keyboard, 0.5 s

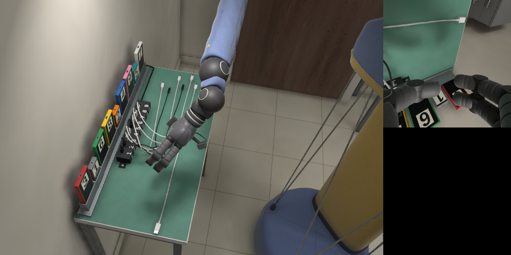R -77 941 584, -63 67 -40, -10 -58 -81, 19, tips 0 -21 159, 15 20 160, -15 20 160. Base. Camera 1889, 3 79 61, 100 -4 0

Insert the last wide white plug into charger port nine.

> d15 f2 s41 i25 q28 j14
